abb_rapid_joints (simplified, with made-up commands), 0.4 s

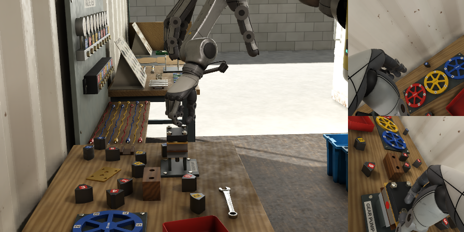R joints 89 75 -124 108 -79 7 170, 529 -250 979, -1 1 -100, 69 72 1, 9, tips 17 32 123, 18 69 124, 7 47 80, -11 44 71. L joints 85 102 -67 122 -92 67 -136, 499 341 1266, 0 0 -100, -100 0 0, 104, tips 9 10 133, 25 -112 135, 6 -113 135, -11 -113 131. Torso joints 831. Base. Camera 571 1071 1349, -1 -97 -25, -100 2 -2
T_ROB_R: MoveAbsJ [89.3,74.8,-123.8,108.3,-79.1,7.1,170.5], v10, fine, tool0;
T_ROB_R: g_MoveTo 9.5;
T_ROB_R: Set_thumb [16.6,32.3,122.5];
T_ROB_R: Set_index [18.1,68.9,123.5];
T_ROB_R: Set_middle [6.8,47.0,80.1];
T_ROB_R: Set_ring [-10.8,43.6,71.2];
T_ROB_L: MoveAbsJ [85.1,102.3,-66.6,121.6,-91.9,67.3,-135.7], v10, fine, tool0;
T_ROB_L: g_MoveTo 103.7;
T_ROB_L: Set_thumb [8.8,9.9,133.1];
T_ROB_L: Set_index [24.9,-112.5,134.8];
T_ROB_L: Set_middle [6.5,-112.6,135.3];
T_ROB_L: Set_ring [-11.4,-113.1,131.3];
Set_torso [831.3];
Set_base [0.0,0.0,0.0];

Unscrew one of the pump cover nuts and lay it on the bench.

T_ROB_R: MoveAbsJ [101.5,69.0,-147.1,113.6,-46.4,-11.3,148.1], v300, fine, tool0;
T_ROB_R: g_MoveTo 9.6;
T_ROB_R: Set_thumb [16.6,32.0,122.5];
T_ROB_R: Set_index [18.0,68.6,123.4];
T_ROB_R: Set_middle [7.0,47.3,79.8];
T_ROB_R: Set_ring [-10.8,43.6,71.3];
T_ROB_L: MoveAbsJ [85.1,102.3,-66.6,121.8,-92.0,67.2,-135.5], v10, fine, tool0;
Set_torso [832.5];
